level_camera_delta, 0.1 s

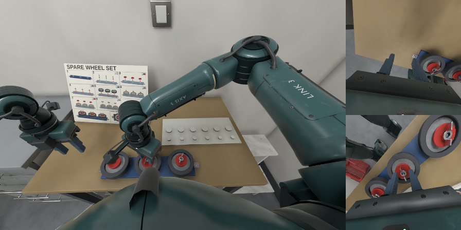R -94 400 186, -1 100 -1, -87 0 49, 30. L -350 369 201, 0 100 0, 99 0 13, 47. Base. Head -10 45. Camera 484, 0 70 71, 100 0 0

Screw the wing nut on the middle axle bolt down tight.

R500489500 B500500500
